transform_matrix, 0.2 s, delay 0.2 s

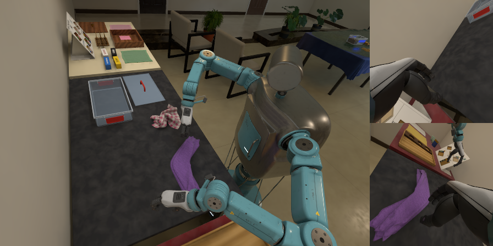R 470 -58 133, 0 0 -100, 27 96 0, 45, tips 15 17 125, 21 77 125, 4 77 126. L 590 343 164, 20 -4 -98, -96 19 -20, 46, tips 15 -16 125, 21 -77 125, 4 -77 125. Base. Camera 636 609 850, -16 -70 -69, -99 11 12
right matrix: -0.964 0.265 -0.005 0.470 0.265 0.964 0.000 -0.058 0.005 -0.001 -1.000 0.133; gripper: 0.045; thumb: 0.015 0.017 0.125; index: 0.021 0.077 0.125; middle: 0.004 0.077 0.126
left matrix: -0.192 -0.962 0.196 0.590 -0.981 0.188 -0.038 0.343 0.000 -0.200 -0.980 0.164; gripper: 0.046; thumb: 0.015 -0.016 0.125; index: 0.021 -0.077 0.125; middle: 0.004 -0.077 0.125
base: 0.000 0.000 0.000

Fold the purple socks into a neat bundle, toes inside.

right matrix: -0.966 0.257 -0.004 0.474 0.257 0.966 0.000 -0.038 0.004 -0.001 -1.000 0.116; thumb: 0.015 0.016 0.124; index: 0.020 0.077 0.125; middle: 0.004 0.077 0.125
left matrix: -0.190 -0.962 0.196 0.590 -0.982 0.187 -0.038 0.344 0.000 -0.200 -0.980 0.164; gripper: 0.047; thumb: 0.015 -0.016 0.124; index: 0.021 -0.078 0.125; middle: 0.004 -0.078 0.125
